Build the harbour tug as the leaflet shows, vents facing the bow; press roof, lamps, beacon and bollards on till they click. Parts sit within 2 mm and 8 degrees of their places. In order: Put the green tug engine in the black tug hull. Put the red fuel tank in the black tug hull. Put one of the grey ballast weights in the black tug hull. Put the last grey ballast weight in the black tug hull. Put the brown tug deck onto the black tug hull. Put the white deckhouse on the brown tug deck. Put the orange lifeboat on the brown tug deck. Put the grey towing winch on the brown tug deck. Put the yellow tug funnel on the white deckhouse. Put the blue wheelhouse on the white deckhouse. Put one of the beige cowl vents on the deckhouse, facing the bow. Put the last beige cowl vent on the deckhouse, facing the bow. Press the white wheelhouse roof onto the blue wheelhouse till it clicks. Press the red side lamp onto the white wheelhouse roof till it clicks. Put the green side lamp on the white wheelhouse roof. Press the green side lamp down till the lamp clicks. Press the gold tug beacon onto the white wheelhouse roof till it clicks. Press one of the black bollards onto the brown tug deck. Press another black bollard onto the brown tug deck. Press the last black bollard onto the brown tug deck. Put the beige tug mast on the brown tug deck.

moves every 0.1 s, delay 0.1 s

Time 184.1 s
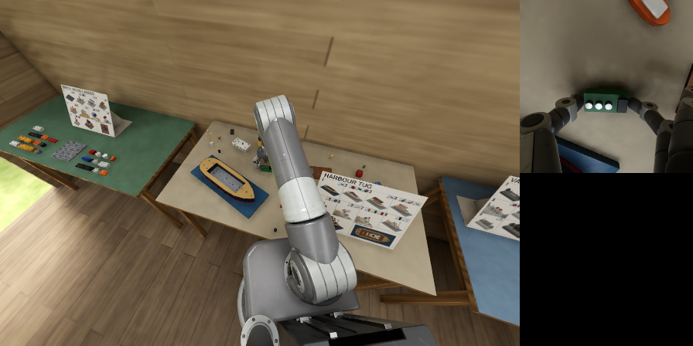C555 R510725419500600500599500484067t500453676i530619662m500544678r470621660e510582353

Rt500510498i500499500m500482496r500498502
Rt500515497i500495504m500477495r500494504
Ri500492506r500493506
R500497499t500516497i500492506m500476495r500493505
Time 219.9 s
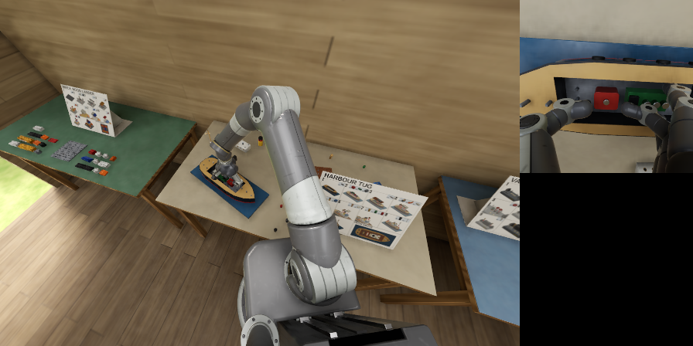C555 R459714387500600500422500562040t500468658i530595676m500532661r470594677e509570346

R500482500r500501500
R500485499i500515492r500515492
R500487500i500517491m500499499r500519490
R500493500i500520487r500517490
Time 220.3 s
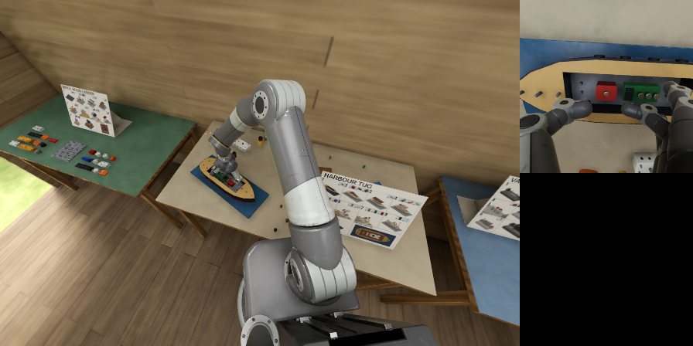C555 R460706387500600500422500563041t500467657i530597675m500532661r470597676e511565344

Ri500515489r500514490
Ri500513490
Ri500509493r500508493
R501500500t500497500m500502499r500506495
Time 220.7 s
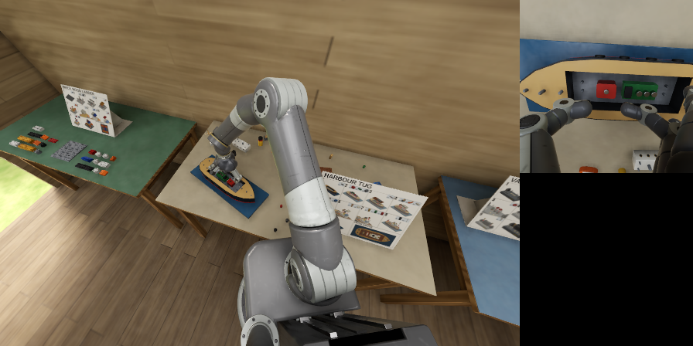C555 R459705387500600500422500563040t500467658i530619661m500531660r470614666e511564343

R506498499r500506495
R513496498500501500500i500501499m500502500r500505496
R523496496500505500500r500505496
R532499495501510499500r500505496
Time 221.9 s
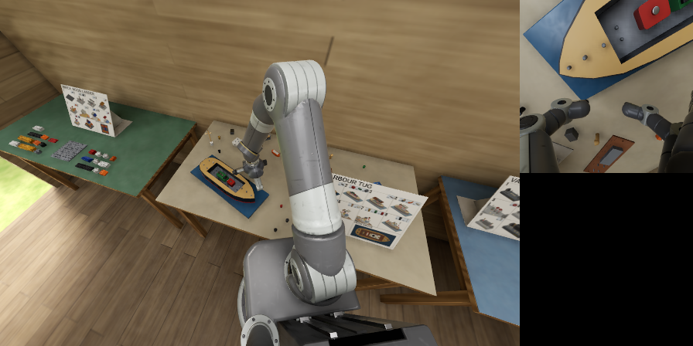C555 R497705382508599507475495597045t500465658i530624657m500533660r470623659e516551334

R540504494502528494500
R539504495501527495500
R541505494501527495500
R542506494501527494500
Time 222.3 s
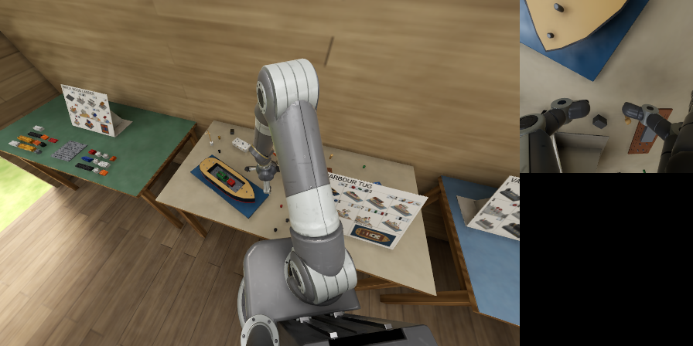C555 R515707379518598505518492598045t500465658i530624657m500533660r470623659e513551333

R543507493500525494500e504508510
R544509493499523495500e509510513
R544511494499520496500e510512513
R541513494500516497500
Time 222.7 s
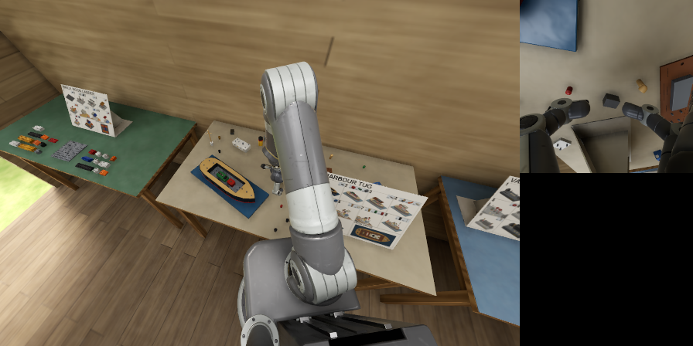C555 R535711376525597496553489584045t500465658i530624657m500533660r470623659e515554337

R530515496500509498500
R520515497
R509509499
hold
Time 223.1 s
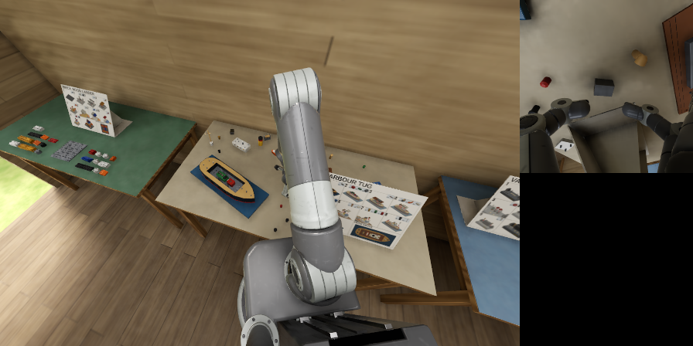C555 R548717373527596491566488574045t500465658i530624657m500533660r470623659e519560342

hold
hold
R500503499500503500500
R501505498500505500500
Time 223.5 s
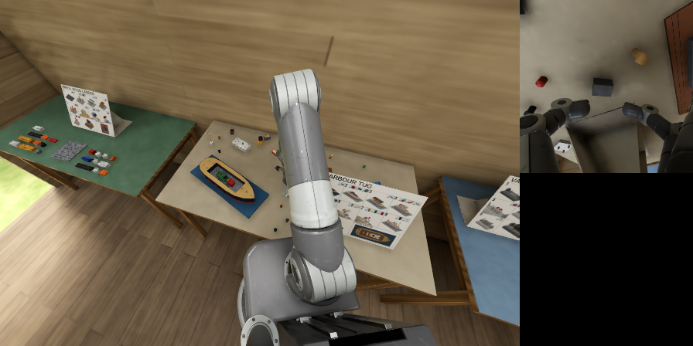C555 R549717373527596491566488575045t500465658i530624657m500533660r470623659e519560342

R501508498500506500500
R501509499501506500500
R500511499501504500500
R500511499500502500500
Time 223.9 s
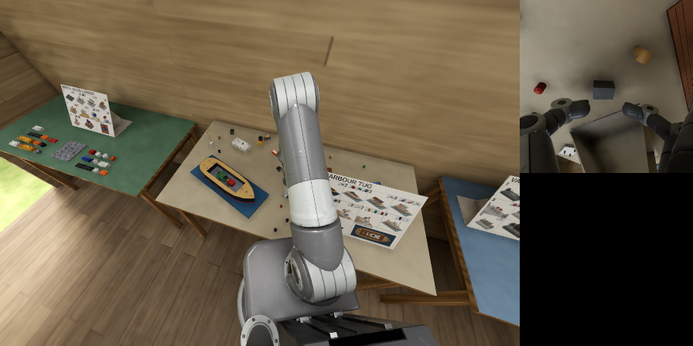C555 R549721373527596490572488568045t500465658i530624657m500533660r470623659e519563344

R500511500
R500509501
R500507499
R500504499
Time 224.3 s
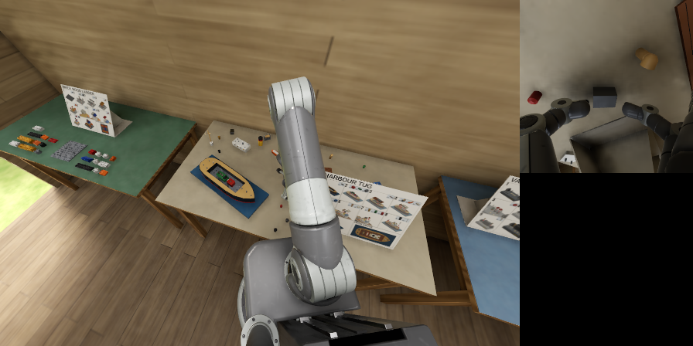C555 R549725373526596489573488567045t500465658i530624657m500533660r470623659e518567347

R500502500
hold
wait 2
Rt500507500m500492500r500502498
Rt500510500m500488500
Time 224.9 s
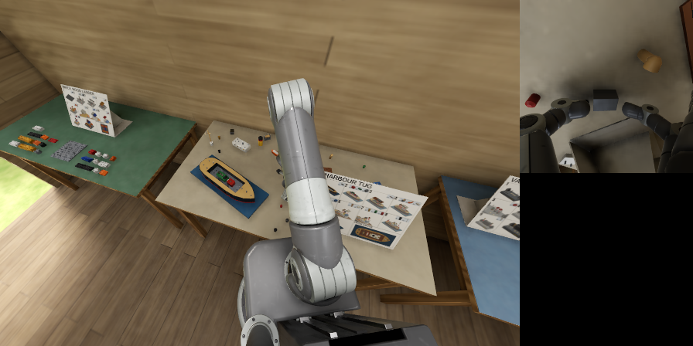C555 R549727373526596489573488567045t500465658i530624657m500533660r470623659e518568348

Rt500513500m500488500
Rt500511500m500489500
Rt500498500i500499501m500499499r500502498
Rt500499498i500495504m500496497r500499500
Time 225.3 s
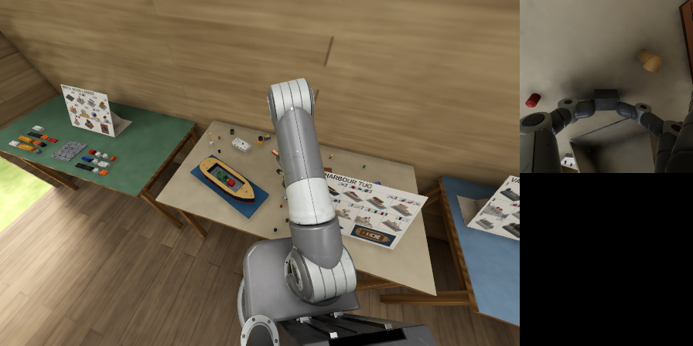C555 R549726373526596489573488567028t500473659i530624657m500525661r470622659e518568348

Ri500493506r500498502
Rt500503498i500492506m500493497r500498502
Rt500504499i500492506r500499501
Rt500505499i500492506m500493498r500497502
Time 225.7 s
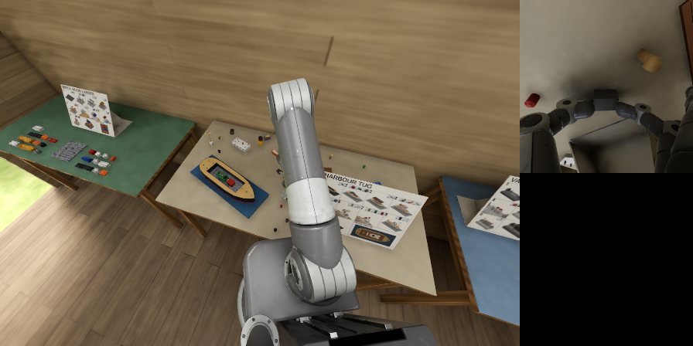C555 R549726373526596489573488567028t500471657i530618662m500523660r470618663e518568348

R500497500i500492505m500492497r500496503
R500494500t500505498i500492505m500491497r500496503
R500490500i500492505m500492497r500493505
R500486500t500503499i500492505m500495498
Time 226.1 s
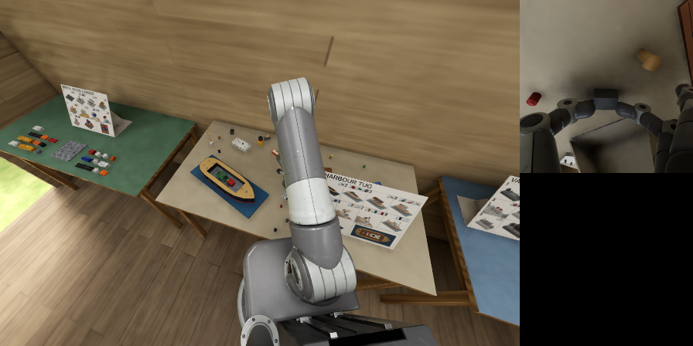C555 R549725372526596489573488567027t500472658i530608669m500523660r470614666e518567347

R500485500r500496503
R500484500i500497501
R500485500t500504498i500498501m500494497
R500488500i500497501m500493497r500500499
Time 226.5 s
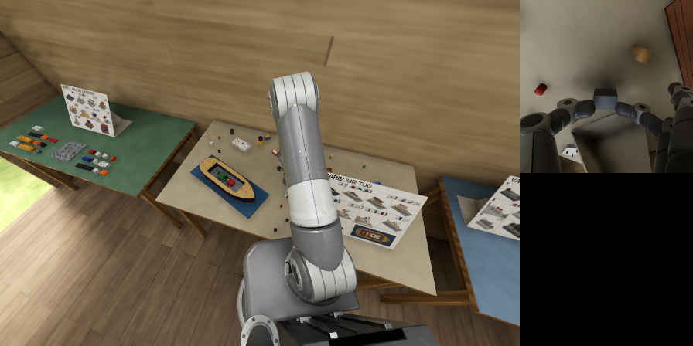C555 R549719373526596489573487567027t500472658i530601673m500523661r470610669e519562344

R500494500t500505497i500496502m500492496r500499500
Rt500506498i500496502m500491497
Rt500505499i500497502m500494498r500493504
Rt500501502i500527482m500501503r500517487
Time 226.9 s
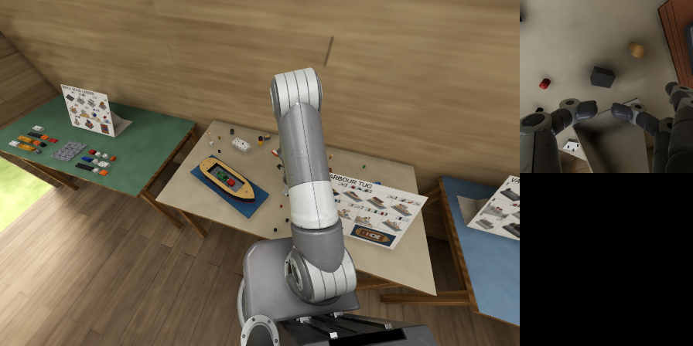C555 R549716373526596489573488567016t500476656i530597675m500516657r470608670e519559342

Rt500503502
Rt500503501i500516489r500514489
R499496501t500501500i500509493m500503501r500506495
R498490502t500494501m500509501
